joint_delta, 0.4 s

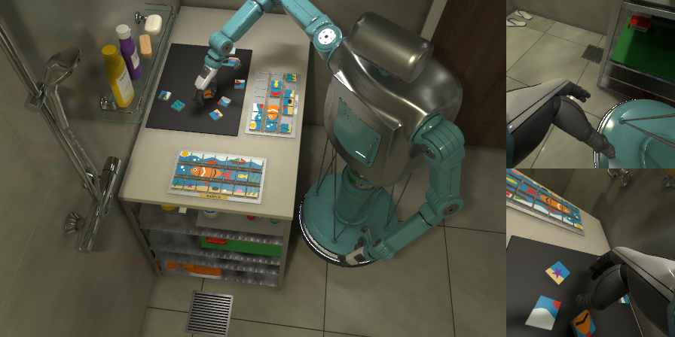R joints 70 99 -84 105 93 -30 -6, 417 -512 866, 0 0 -100, 99 16 0, 44, tips 15 17 124, 21 76 126, 4 76 125. L joints -8 18 -16 67 52 -36 1, 213 190 472, -42 -51 -75, -87 -3 50, 96, tips 15 12 123, 21 -106 124, 4 -106 125. Torso joints 263. Base. Camera 954 572 2219, -31 -44 -84, -82 57 0

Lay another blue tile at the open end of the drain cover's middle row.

R492468523504239452888501t500500500i500499500m500500500 B500500500
